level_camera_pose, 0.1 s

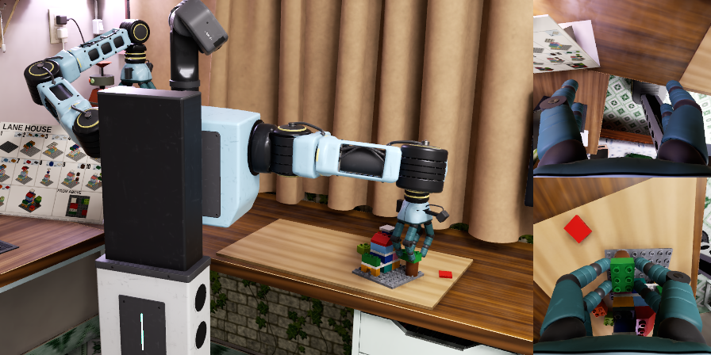R 369 628 1593, -1 100 -2, -75 -2 -67, 29, tips 18 -22 131, 19 23 131, -19 23 131, -19 -22 131. L -369 347 1969, 0 100 0, 94 0 -33, 112, tips 19 66 131, 19 -66 131, -19 -66 131, -19 66 131. Base. Camera 1453, 0 27 96, 100 -1 0
R592657648499600498425498433029t500500500i500500500m500500500r500500500 L408587742500600500594500467112t500500500i500500500m500500500r500500500 B500500500

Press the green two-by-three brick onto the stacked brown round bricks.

R592654648499600498425498433035t500496500i500503500m500503500r500496500
